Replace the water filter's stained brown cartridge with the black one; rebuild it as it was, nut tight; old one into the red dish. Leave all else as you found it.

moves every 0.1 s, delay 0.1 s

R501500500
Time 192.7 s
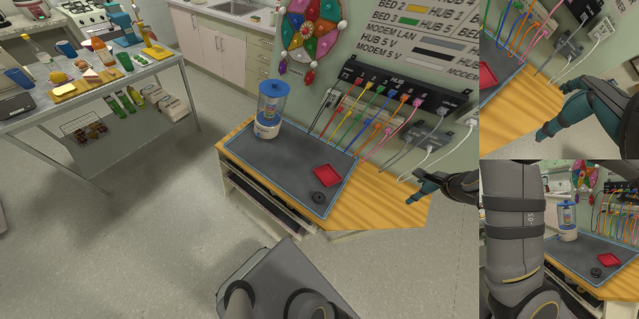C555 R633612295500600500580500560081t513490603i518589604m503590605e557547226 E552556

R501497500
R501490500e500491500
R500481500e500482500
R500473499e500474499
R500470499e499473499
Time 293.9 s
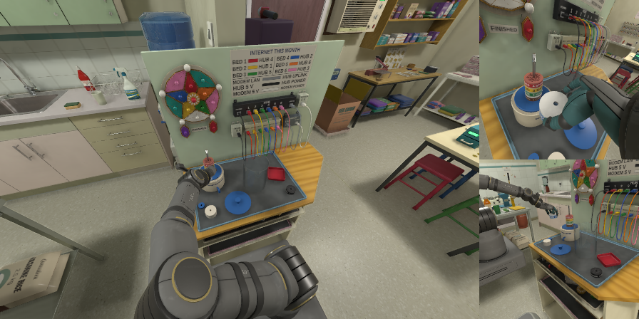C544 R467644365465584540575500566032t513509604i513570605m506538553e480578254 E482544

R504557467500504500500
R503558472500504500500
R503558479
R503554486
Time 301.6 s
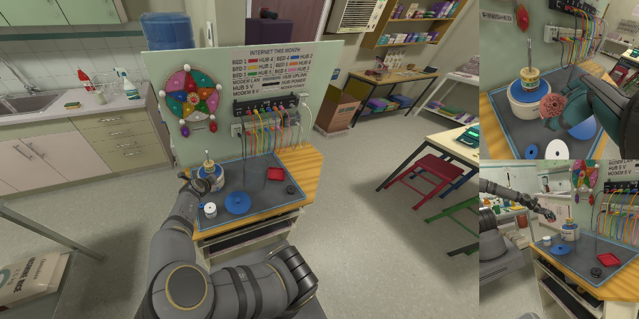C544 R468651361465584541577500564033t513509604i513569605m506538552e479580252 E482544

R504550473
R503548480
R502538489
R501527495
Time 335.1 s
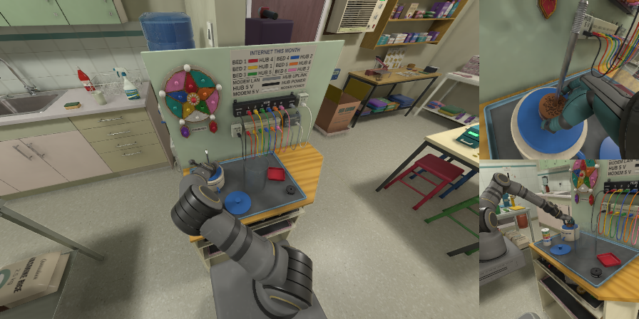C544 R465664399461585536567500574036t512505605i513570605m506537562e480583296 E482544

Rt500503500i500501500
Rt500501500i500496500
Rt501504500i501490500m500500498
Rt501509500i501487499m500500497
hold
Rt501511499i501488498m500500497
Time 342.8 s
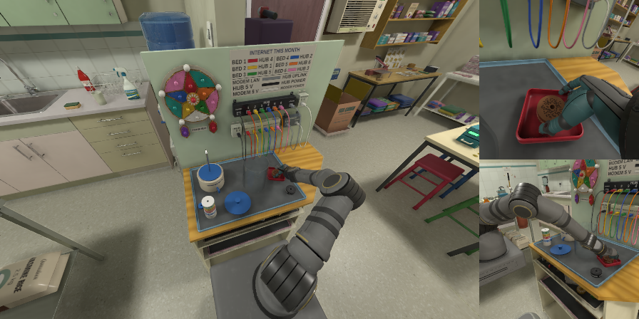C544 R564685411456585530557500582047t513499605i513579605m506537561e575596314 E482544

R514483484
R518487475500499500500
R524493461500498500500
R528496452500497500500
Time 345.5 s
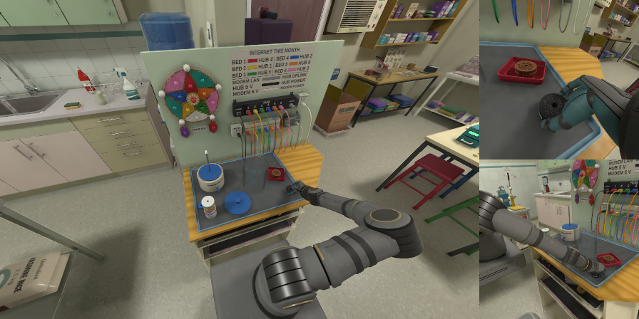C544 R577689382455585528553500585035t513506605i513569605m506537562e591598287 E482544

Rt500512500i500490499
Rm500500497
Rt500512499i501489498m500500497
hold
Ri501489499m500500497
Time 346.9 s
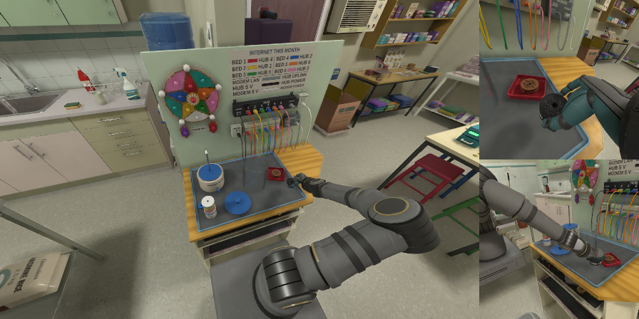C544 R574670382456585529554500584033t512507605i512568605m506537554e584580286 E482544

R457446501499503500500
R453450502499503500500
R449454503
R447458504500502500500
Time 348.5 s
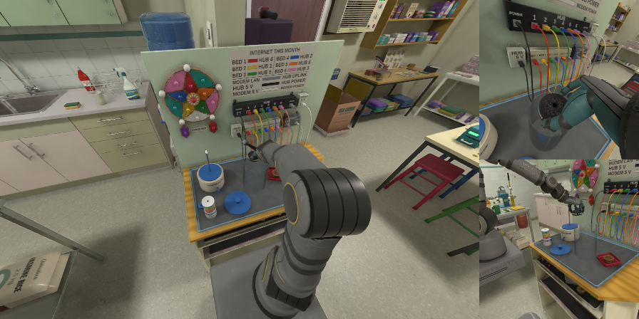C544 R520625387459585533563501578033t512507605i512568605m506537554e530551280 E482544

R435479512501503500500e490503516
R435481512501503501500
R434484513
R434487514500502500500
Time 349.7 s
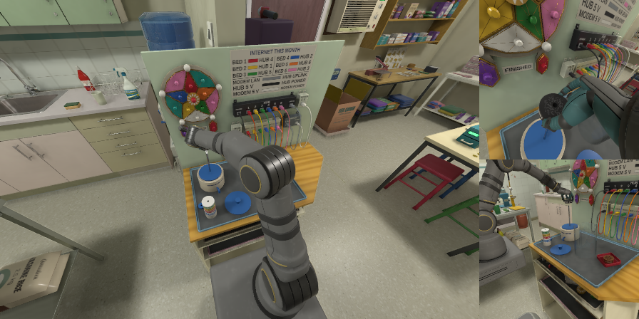C544 R465621399461585536567500574033t512507605i512568605m506537554e516561304 E482544

R501504500
R501502500
hold
hold
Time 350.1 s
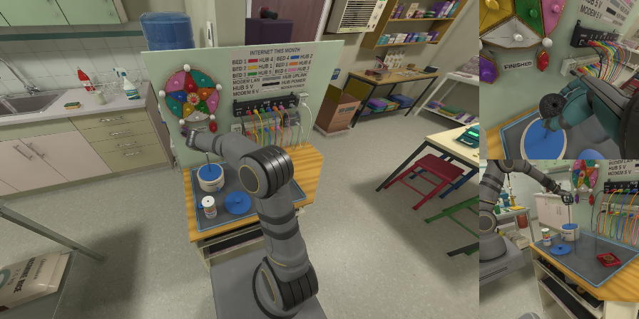C544 R465623399461585536567500574033t512507605i512568605m506537554e516561304 E482544

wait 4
R502500500
hold
hold
hold
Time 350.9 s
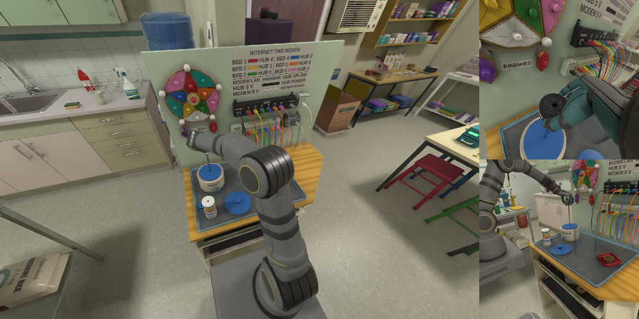C544 R465623399461585536567500574033t512507605i512568605m506537554e516561304 E482544

hold
R500500501
R500502501
R500503501
R500503501
R500503501
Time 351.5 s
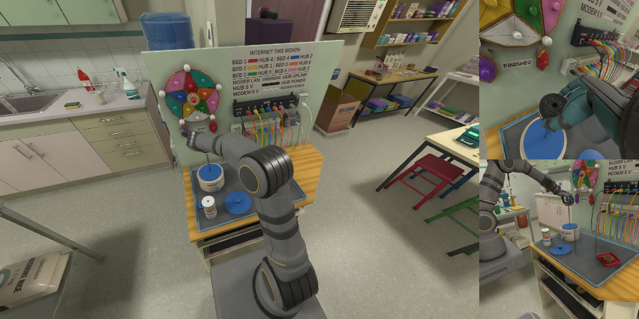C544 R465624399461585536567500574033t512507605i512568605m506537554e516562304 E482544

R500504500
R501505500
R501505500
hold
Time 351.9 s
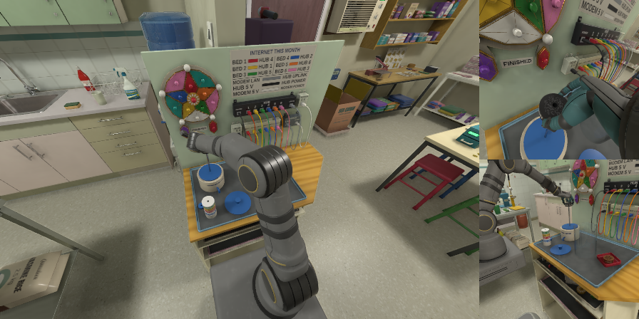C544 R465626399461585536567500574033t512507605i512568605m506537554e515562305 E482544

hold
hold
R501510500
R501522500
R500535500
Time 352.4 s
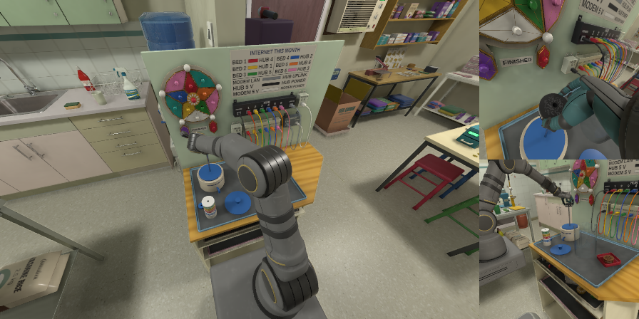C544 R465627399461585536567500574033t512507605i512568605m506537554e515562305 E482544

R500542501
R500547500
R501548500
R501548500
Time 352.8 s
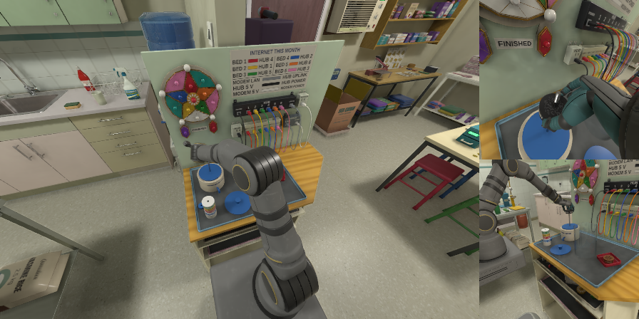C544 R465640400461585536567500574033t513507605i512568605m506537554e512566308 E482544

R501546500
R501539500e490517513
R501530500
R501520500
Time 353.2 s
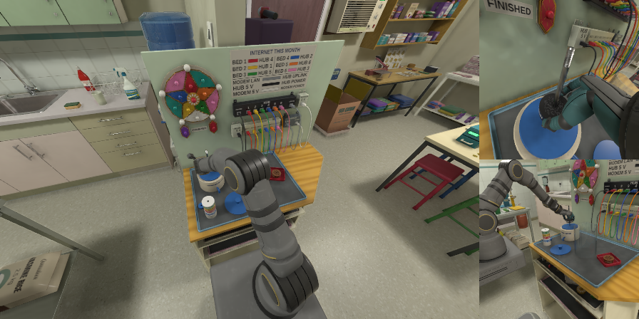C544 R465657399461585536567500574033t512507605i512568605m506537554e507571313 E482544

R501514500t499508499i501491499m500501499
R500508500t500503500i501497500m500500499
R501505500t500499500i500501500m500499500
Ri500502500m500499501
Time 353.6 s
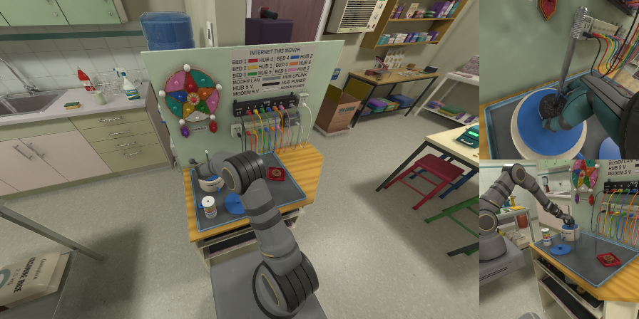C544 R465663399461585536567500574034t512506604i513568605m506538553e506575315 E482544

R501500500t501499500i500502500
Rt501498500i500502500
Rt501495500i500506500m500500501
Ri500506500m500500504
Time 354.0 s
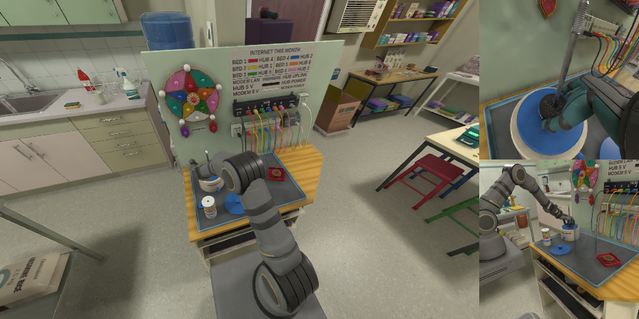C544 R465663399461585536567500574036t513505604i513571605m506537554e506575315 E482544

Rt500498500m500500505
R501498500t500499500i500503500m500500505
R505490496t500496500i500505500m500500505
R510481491500501500500
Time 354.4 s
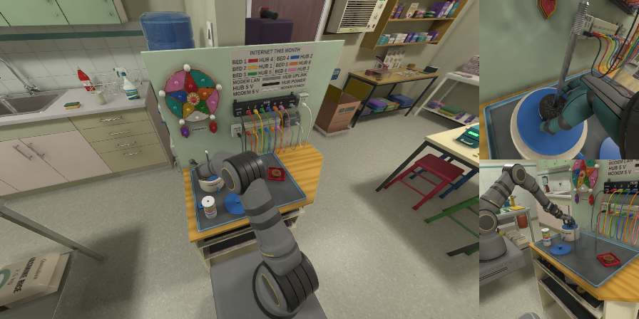C544 R465663399461585536567500574043t513501604i513577605m506537559e506575315 E482544

R513474482500504500500
R514473472500508500500
R511477459499513500500
R508484449499517500500
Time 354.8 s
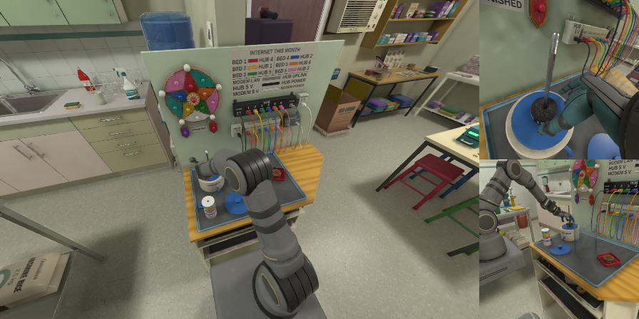C544 R469655392463585538571500570049t513497604i513581605m506537562e509566307 E482544

R504491442499520500500
R502497442500520499500
R501501449500518499500e487493477
R500503457499515499500e477496468
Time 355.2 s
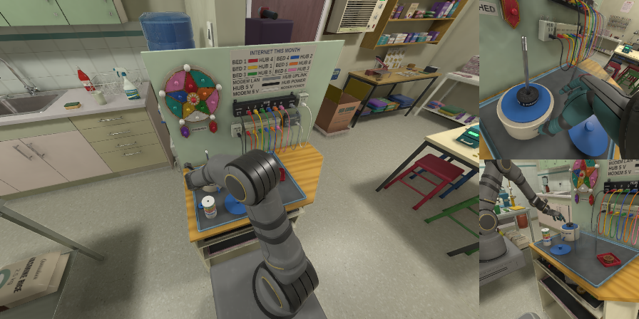C544 R471651376470585544584501555049t513497604i513581605m506537562e509562300 E482544

R500504463499513500500e472498461
R499504462499512500500e470501455
R498505457500512500500e471504451
R497507455500510499500e474507451
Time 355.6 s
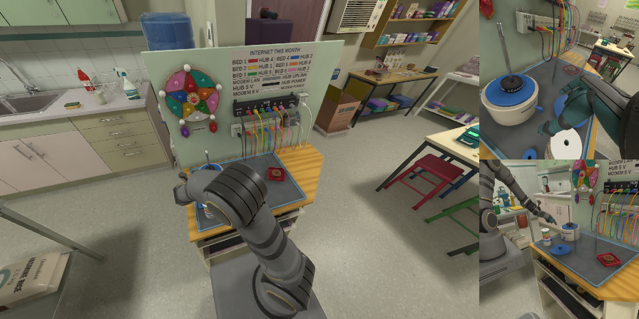C544 R471653361479585548592501540049t513497604i513581605m506537562e500561288 E482544

R497509461500507500500e480508458
R497508473500503500500e487507470
R499505486
hold
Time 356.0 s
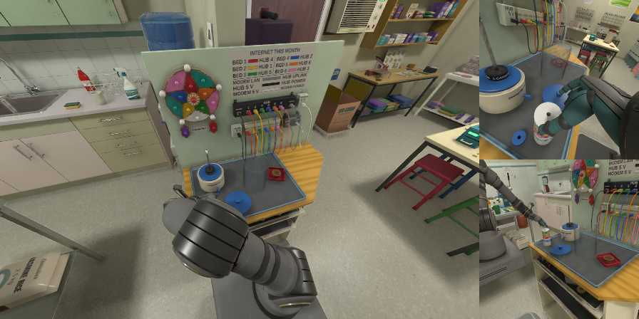C544 R469656348483585550595501531049t513497604i513581605m506537562e493563274 E482544

hold
hold
R499508504e491507498
R498515508t500503500i500497500e483514496
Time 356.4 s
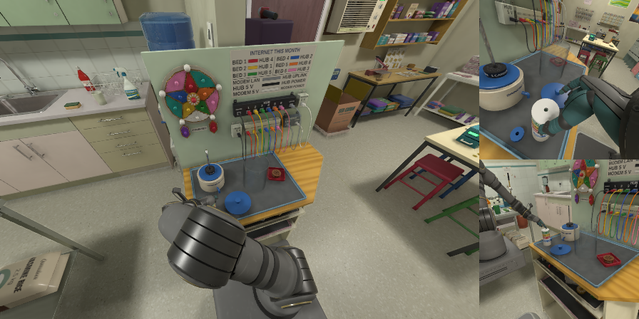C544 R469657346483585550595500531049t513497604i513581605m506537562e491564272 E482544

R497518510t500505500i500495500e480517496
R498515510t500505500i500495500e484515498
R499509506t500505500i500495500
Rt500504500i500495500
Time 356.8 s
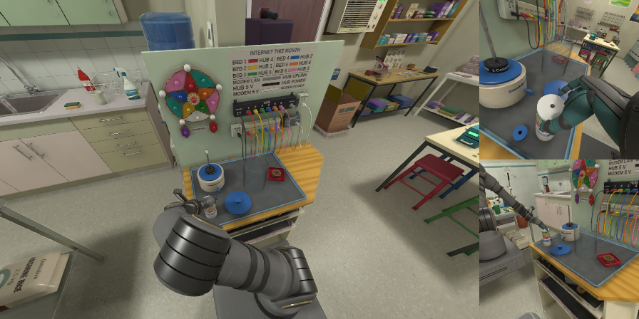C544 R468662349483585550595500531042t513502605i513576605m506537562e486568271 E482544

R501501501t500504500i500495500
Rt500504500i500495500
Rt499500500i500499500
Rt500504500i500495500m500500499
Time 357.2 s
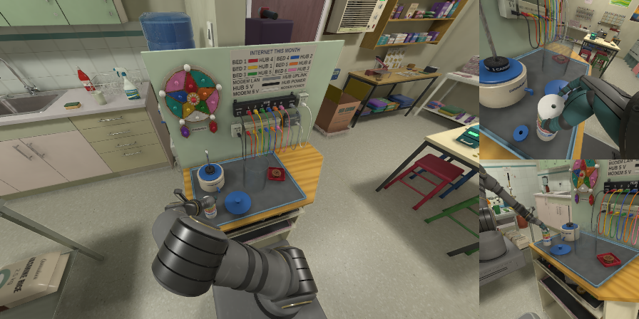C544 R468663349483585550595500531036t513505604i513572605m506537562e485569271 E482544

Rt500508500i500492500m500500497
hold
Rt501509500i501491500m500500497
Rm500500497
hold
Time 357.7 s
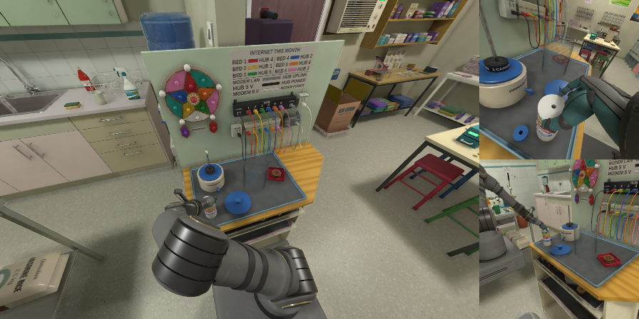C544 R468663349483585550595500531035t513506605i513571605m506537559e485569271 E482544

Rt500509500m500500497
hold
R501499501
R501495501m500500498
R501488502e504496495
R500474508500497500500e509492490
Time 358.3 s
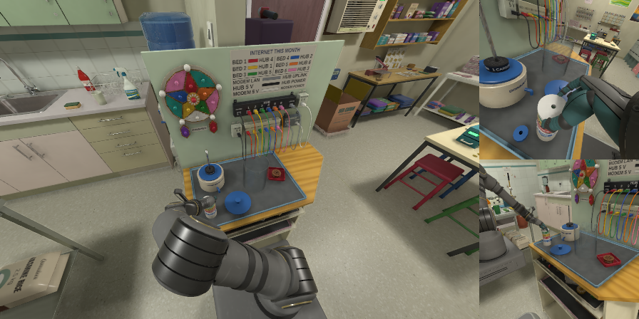C544 R468662349483585550595500531035t513506605i513571606m506537555e485569271 E482544

R500461516500493500500m500501499e516487491
R499452527500489500500e523481499
R499449536500486500500
R499450543500484500500
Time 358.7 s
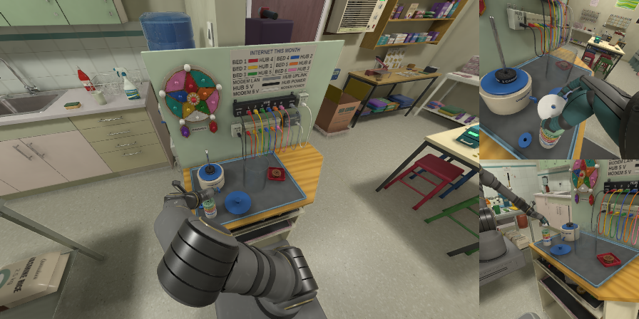C544 R468651354480585549593500537036t513506605i513571606m506537553e490565269 E482544

R499453547501483500500
R498455550501482500500
R497457552501482500500
R498460555500483500500
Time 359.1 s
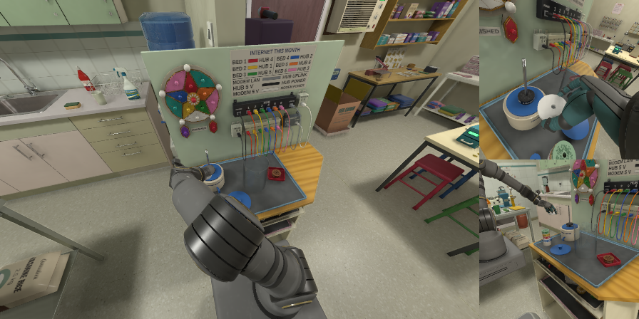C544 R467632371470585543582500558036t513506605i513571606m506538553e500558277 E482544

R498464556500485501500
R497471556501487501500
R497480552501490501500
R497495540
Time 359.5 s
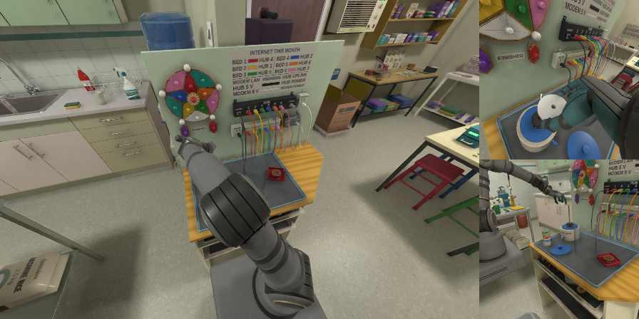C544 R466621388463585537572500570036t513506605i513571606m506538553e501559284 E482544

R498508527t502509500
R499515513
R501516505
R501512501
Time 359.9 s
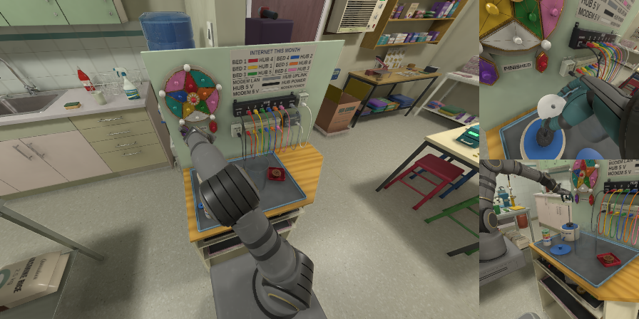C544 R465621399461585536568500573036t514506605i513571606m506538553e498563292 E482544

R501508500
hold
R500502500
hold
